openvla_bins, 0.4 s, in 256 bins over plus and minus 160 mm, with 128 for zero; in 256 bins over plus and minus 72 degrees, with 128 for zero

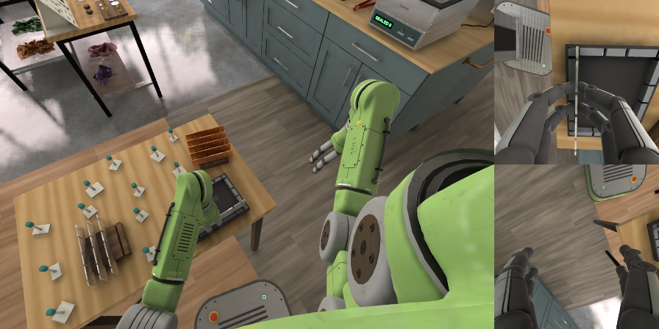R 276 -6 733, 0 54 84, -99 12 -8, 126, tips 18 -74 147, 18 74 147, -18 74 147, -18 -74 147. L -122 189 797, 3 53 85, -55 -70 45, 0, tips 18 6 146, 18 -7 146, -18 -6 146, -18 6 145. Base. Camera 1588, 0 -54 -84

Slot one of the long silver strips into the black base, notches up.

128 128 128 128 128 128 255 128 128 128 128 128 128 128 128 128 128 128 128 129 129 131 127 126 129 0 128 128 128 128 128 128 128 128 128 128 128 128 128 128 128
